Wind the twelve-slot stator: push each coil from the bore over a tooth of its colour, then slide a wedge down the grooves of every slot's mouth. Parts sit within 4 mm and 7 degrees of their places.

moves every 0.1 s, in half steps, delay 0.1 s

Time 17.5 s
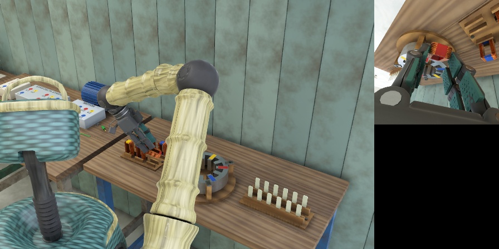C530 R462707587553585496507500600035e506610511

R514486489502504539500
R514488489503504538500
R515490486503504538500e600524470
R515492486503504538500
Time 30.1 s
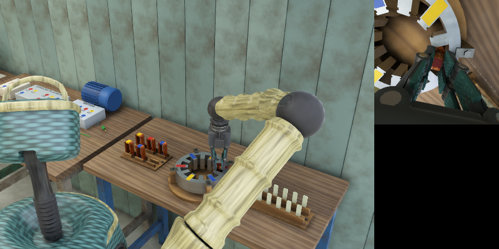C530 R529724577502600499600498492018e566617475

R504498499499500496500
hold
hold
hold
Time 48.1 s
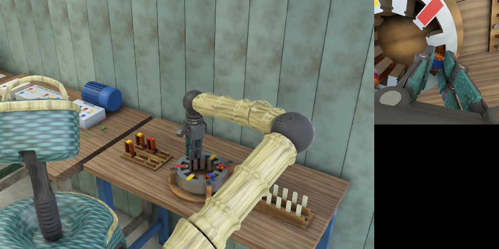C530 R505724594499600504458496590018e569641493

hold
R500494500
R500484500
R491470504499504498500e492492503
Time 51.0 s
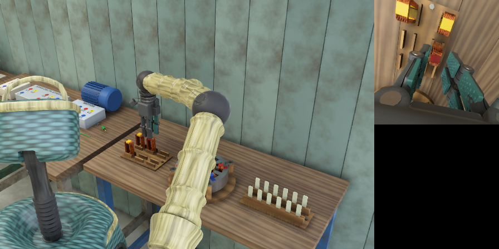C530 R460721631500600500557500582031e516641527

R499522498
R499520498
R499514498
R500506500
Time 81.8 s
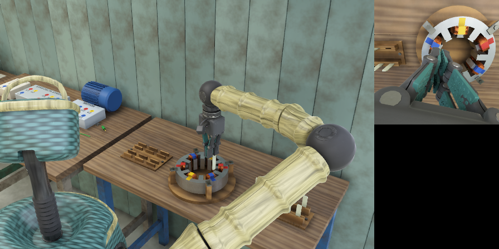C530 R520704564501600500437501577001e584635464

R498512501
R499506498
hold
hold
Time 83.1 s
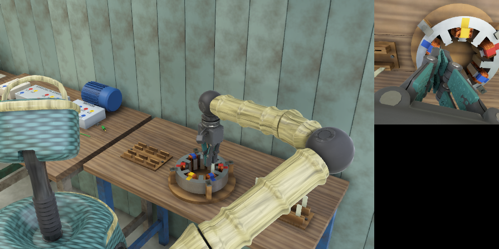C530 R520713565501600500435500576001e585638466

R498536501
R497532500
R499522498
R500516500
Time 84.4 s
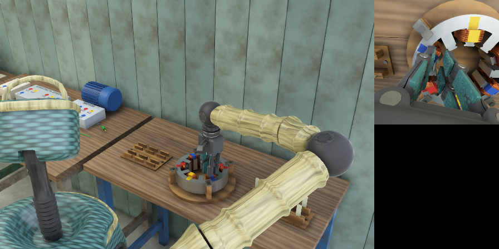C530 R520723565500600500435500576016e586641468

R500478500500508500500
R510470500500520500500
R520468497500532500500e504492482
R531476494500536500500e510498477
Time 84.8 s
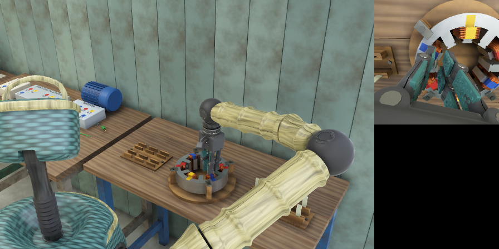C530 R521719565500600500441500581016e586640467

R537486492500536500500e510500477
R541490494500536500500e511498474
R541492494499536498500e511498474
R541496494499536498500e510502477
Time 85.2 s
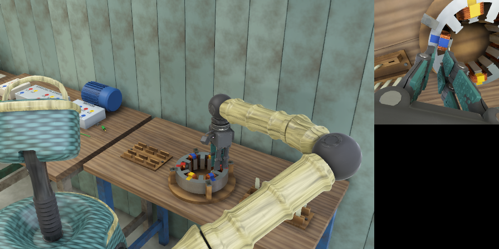C530 R529715563500600500466500594016e588639461

R541498494502536499500e512504476
R542498493502536499500e512504476
R541500492500536500500
R540500493500536500500
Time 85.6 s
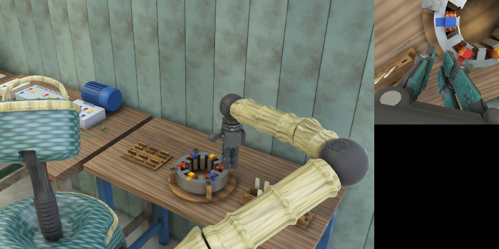C530 R539714562500600500497500600016e591640454

R541500494499536498500
R541500494499536498500
R541502494500536500500e512510479
R541506492500536500500e512512479
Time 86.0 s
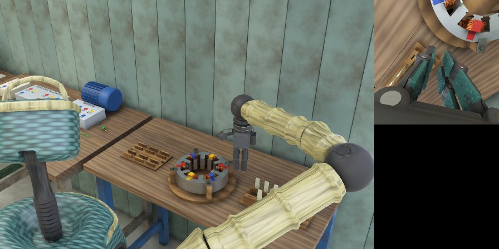C530 R548715560500600500525500597016e593641450

R540510493500536500500e510508483
R535514496502536499500e509508486
R531522494500534497500e509512488
R522530496499522498500e506512495
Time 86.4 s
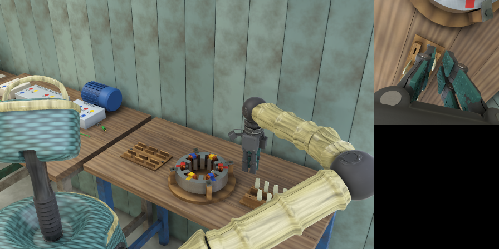C530 R556717559500600500548500588016e595643447

R510534500500510500500
R503530500
R499520498
R499508498
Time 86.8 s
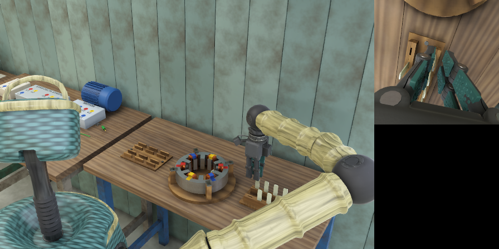C530 R560724558500600500557500582016e596645446

hold
hold
hold
hold
R497500500500500500484
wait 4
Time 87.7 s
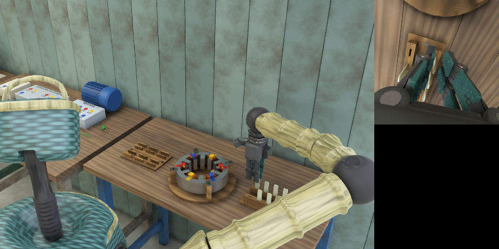C530 R559725558500600500557500582016e596645446

hold
hold
hold
R500492500
R500482500
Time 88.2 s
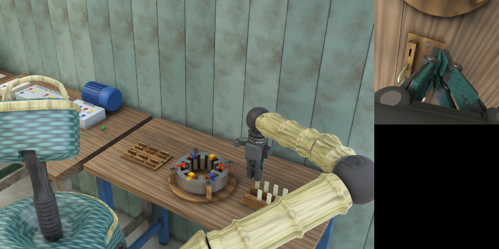C530 R559725558500600500557500582001e596645446

R497462500500498500500
R494440499500492500500
R483428500500484500500e492480496
R461430502499474498500e488478507
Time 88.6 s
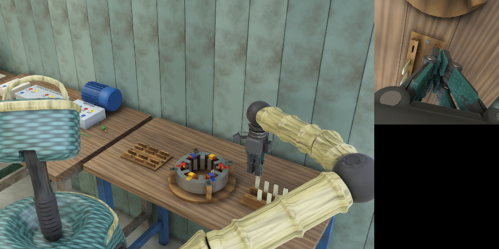C530 R559717558500600500555500584001e596643445

R441440505499468498500
R426456508500466500500
R417470510500466500500
R415482507498466501500e478480537
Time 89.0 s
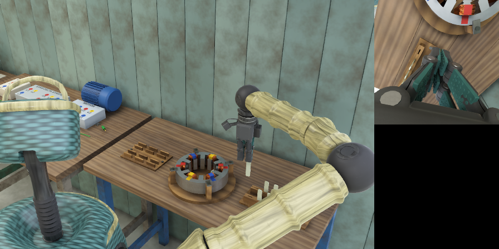C530 R547704559501600500534499594001e592637448

R412490509498466501500e477486540
R412496509500466500500e476486541
R413496508501466502500
R416498508501466502500
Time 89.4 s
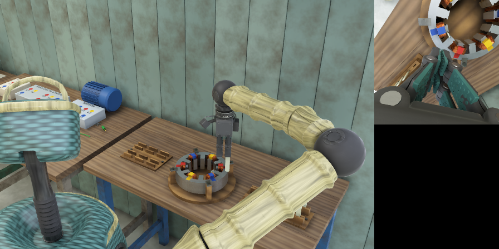C530 R529702561501600500509500600001e586632457

R430508507500470500500
R448518504498474501500
R468522501500482503500e496512521
R488520501e504514509
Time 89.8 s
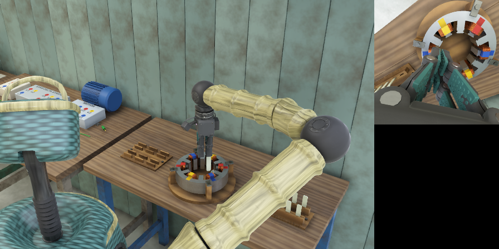C530 R512704563501600500484501599001e580630467

R498514501e502506503
Re501502502
hold
hold
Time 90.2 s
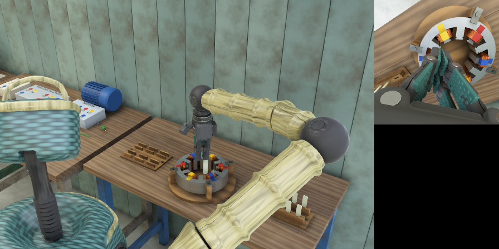C530 R512706563500600500482500598001e581631467

hold
R500506497
R499512496
R500514500
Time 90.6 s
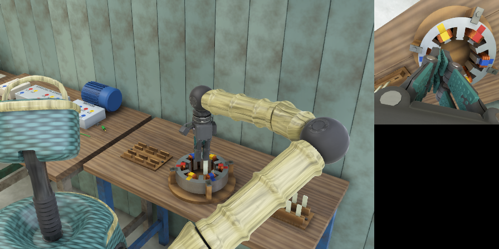C530 R512707563500600500482500598001e581631467

R500516503
R498522501
R499528498
R499534498
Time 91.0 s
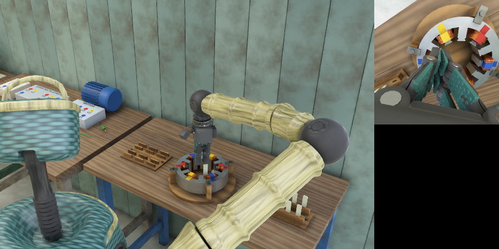C530 R512713563500600500482500598001e581633468

R500538500e504518509
R500536500e504518509
R500532500e503514508
R500522500e501508504
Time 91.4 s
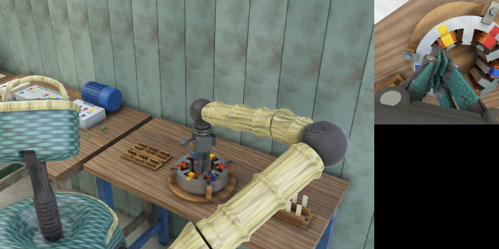C530 R512720563500600500482500598002e582635470

R500516500e501506504
hold
hold
hold
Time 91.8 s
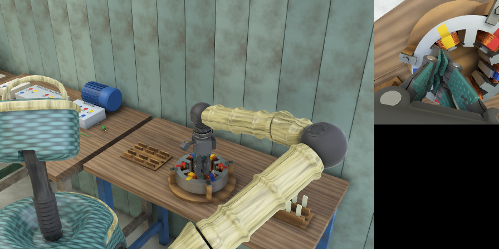C530 R512723563500600500482500598001e582637470

R500500500500500500510
hold
hold
R499500498
R499494498500502500500
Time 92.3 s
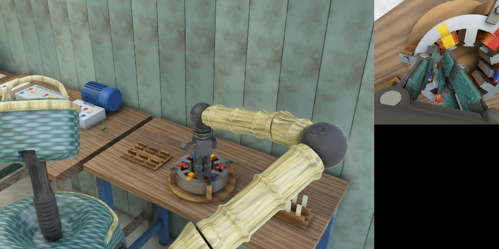C530 R512723563500600500482500598016e582637470

R499482498500504500500
R512470493502514499500
R535462484502526499500
R560466473500534500500e528500444
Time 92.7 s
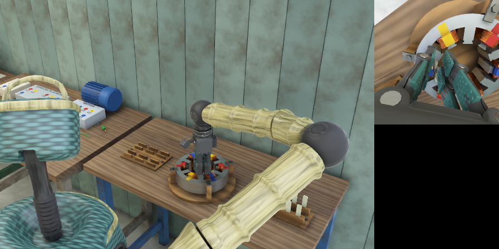C530 R514718562501600501490499600016e584634465

R579480465498538501500e538514434
R591492461499536498500e542522426
R594496459499536498500e541526424
R592500459500536500500e538528424
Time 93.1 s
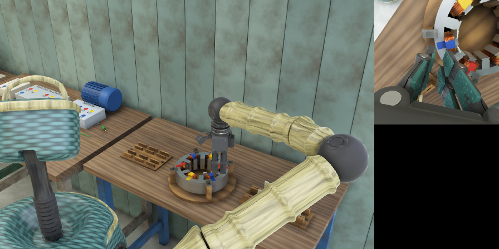C530 R529714555500600500515500599016e590637454

R590502460500536500500e535530426
R587508459499538498500e531536432
R582516463499538498500e527538440
R562528473499530498500e520534457
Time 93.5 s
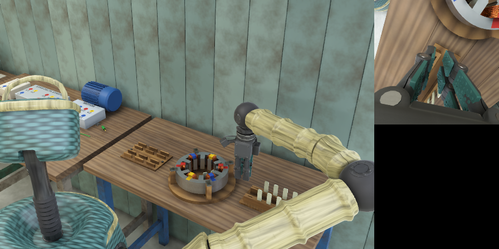C530 R549715546500600500542500591016e598645437

R536540485499520498500
R514542495499512498500
R502528499
R499514498
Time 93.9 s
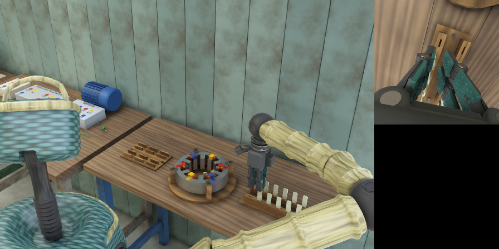C530 R559723542500600500557500582016e602651431

hold
R498502501
R498500501
hold
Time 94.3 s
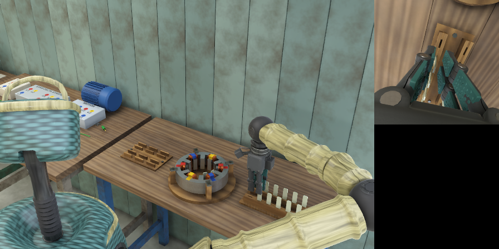C530 R559725541500600500557500582016e602651431

hold
hold
R496498501
hold
hold
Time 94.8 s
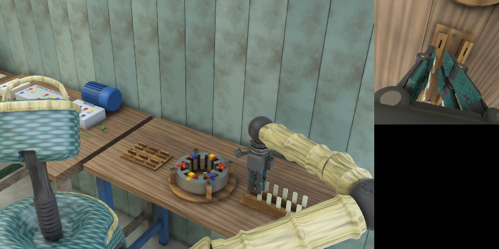C530 R559725542500600500557500582016e602651431

hold
R500500500500500500484
hold
hold
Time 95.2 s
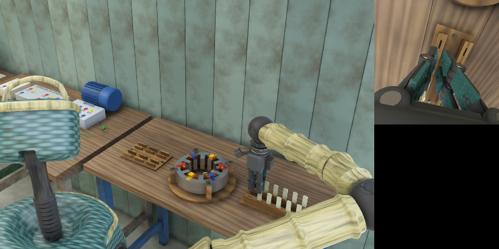C530 R559725542500600500557500582002e602651431

hold
R497490500
R497478500
R500460500500502500500
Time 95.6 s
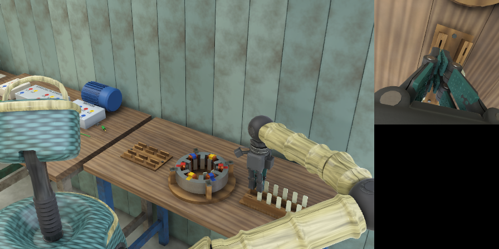C530 R559724542500600500557500582001e602651431

R500442500500508500500
R500432503500518500500e494480495
R498430504499530498500e492476499
R498430507499536498500e490472500
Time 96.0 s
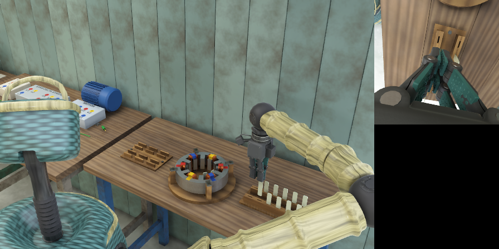C530 R559709542500600500568500573001e600646430

R496430508500538500500
R488444517500538500500
R473466530500538500500
R460484543500536500500
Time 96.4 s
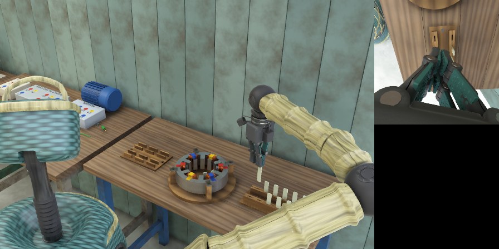C530 R557698545500600500584500554001e597640431

R454494549500536500500
R453498550500538500500e468466557
R452500549502538499500e468470557
R452500549502538499500e467470552
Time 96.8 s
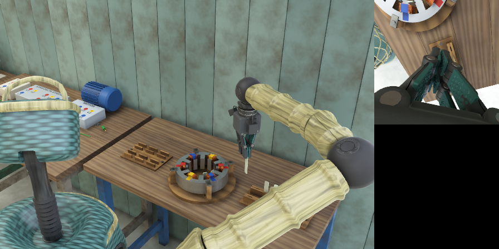C530 R547697556501600499596500527001e590631443

R453500548500538500500
R453500548501538502500
R453500548503536500500
R454502545502536499500
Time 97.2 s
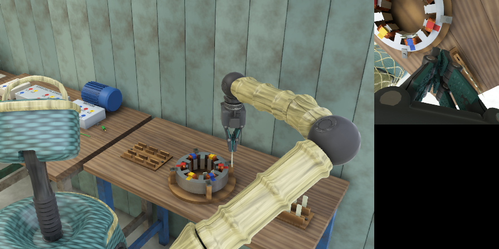C530 R537697567500600499600500498001e582624455

R454508545500538500500e460482550
R462520539501534502500e470492543
R476538525503528500500e483500530
R488540511502518499500e494506519
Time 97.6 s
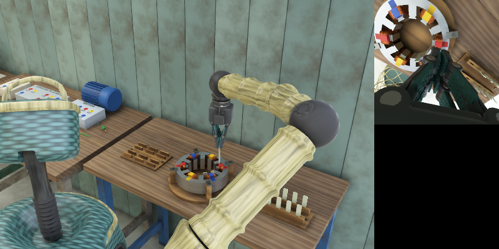C530 R528700576501600499596499471001e573619466

R497530502500506500500e500506510
R498516501e502504503
R499506498
hold
